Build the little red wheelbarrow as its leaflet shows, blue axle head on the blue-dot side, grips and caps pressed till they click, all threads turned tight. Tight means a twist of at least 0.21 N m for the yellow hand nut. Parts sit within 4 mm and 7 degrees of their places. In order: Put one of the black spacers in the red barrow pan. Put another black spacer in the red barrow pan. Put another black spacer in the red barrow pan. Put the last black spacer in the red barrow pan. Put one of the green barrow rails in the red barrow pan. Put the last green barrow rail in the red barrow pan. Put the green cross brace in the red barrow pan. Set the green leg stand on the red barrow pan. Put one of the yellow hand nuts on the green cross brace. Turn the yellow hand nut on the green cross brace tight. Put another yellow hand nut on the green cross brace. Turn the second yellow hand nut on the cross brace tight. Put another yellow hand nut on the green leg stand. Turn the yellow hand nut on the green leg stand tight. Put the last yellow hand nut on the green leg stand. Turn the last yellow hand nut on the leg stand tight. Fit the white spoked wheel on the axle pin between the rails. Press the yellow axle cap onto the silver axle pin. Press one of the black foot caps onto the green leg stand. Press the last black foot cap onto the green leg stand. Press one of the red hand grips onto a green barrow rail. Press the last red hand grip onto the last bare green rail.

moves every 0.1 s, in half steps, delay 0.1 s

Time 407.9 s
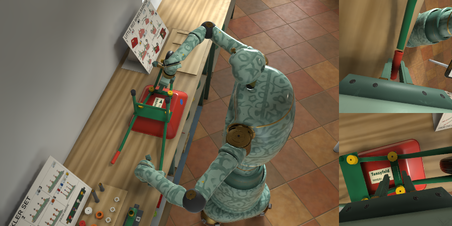C553 R488853555469595509529500596035e552793604 L490886431528595517596474487020e524809376

R501532502 L503496518
R502518499
R502506499500500500465
R502500499
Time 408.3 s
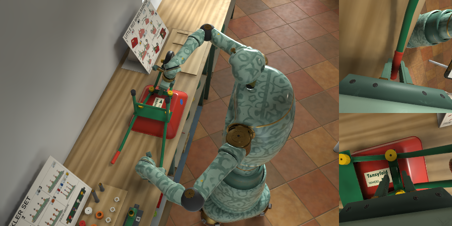C553 R488858555469595509528500596024e552795604 L490886433528595517596474487020e524809377

hold
hold
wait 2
L502496514
L504496526e485492513
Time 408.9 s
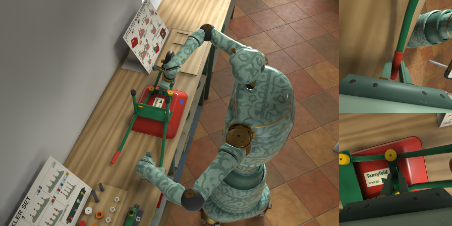C553 R488858555469595509528500596015e552795604 L490886434528595517596474488020e523809377

L505496532e485492513
L505494530e487500512
L505494530
L504494528
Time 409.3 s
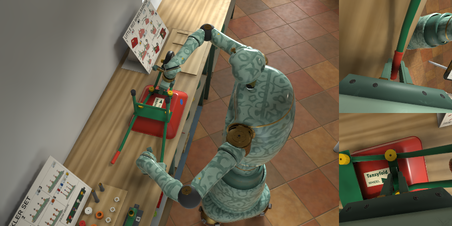C553 R488858555469595509528500596015e552795604 L491885441528595517596474488020e520808380

L503496518
hold
hold
hold
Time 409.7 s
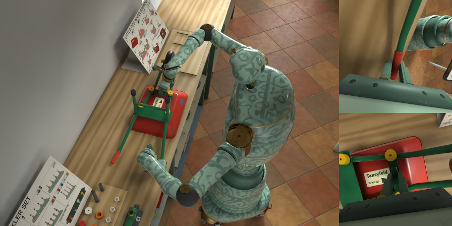C553 R488858555469595509528500596015e552795604 L491885443528595517596474487020e519808381

L503498510
L503496518
L504496520
L503496516
L504496520
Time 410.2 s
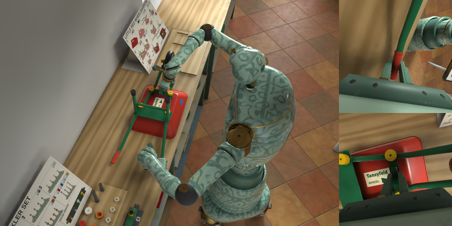C553 R488858555469595509528500596015e552795604 L491885445528595517596474488020e518809382

L502496522
L501496518
hold
L502496514
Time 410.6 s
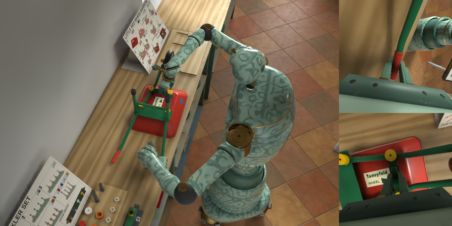C553 R488858556469595510529499596015e552795604 L492885447528595516596474488020e517809383

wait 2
L500496508
L500498500
L498498494
L499498488
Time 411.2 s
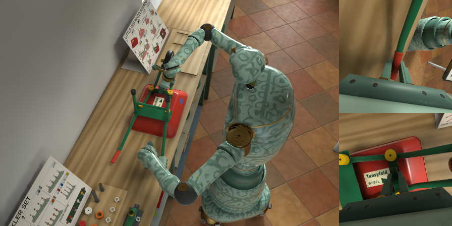C553 R488858556469595510529499596015e552795604 L492885446528595516596474487020e517809383

hold
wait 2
L501498496500500500500
hold
R501498498498500501519
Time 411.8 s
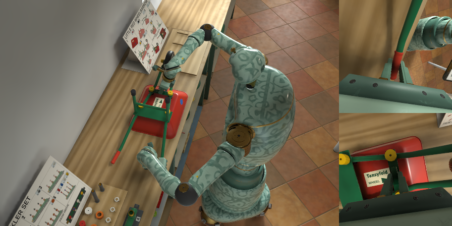C553 R488858555469595509529500596015e552795604 L491885445528595517596474487020e518809382

L501498498
R500500500500500500500 L500498500500500500513
hold
hold
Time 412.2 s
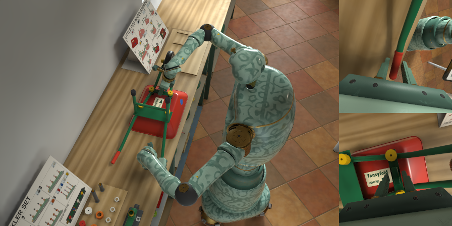C553 R488858555469595509528500596034e552795604 L491885445528595517596474487033e518809382

L502500501
R502490499
R502456499
R502416501 L499492498
R510386499 L489460493
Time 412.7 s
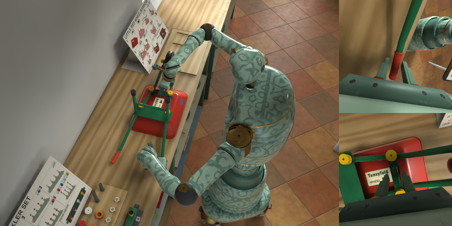C553 R488852555469595509529501596034e553790604 L491885446528595517596474487033e518809382

R517378495500500500540 L481422485
R525396493500500500540 L486394481
R525422493499500498540 L497386482500500500540
R515458495501500498513 L511404486500500500540
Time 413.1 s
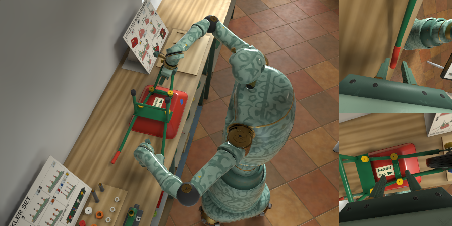C553 R492829554468595508528501596076e557778604 L488867442527595517596475487033e521802379

R506486498 L520426490499500498540
R502500499500500500500 L517460495499500498512
hold
hold
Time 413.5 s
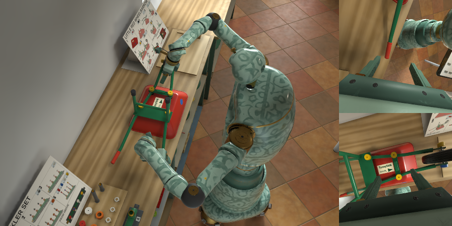C553 R493825553469595509528501596080e557777604 L491854441527595518596475487080e523799377

hold
hold
hold
hold
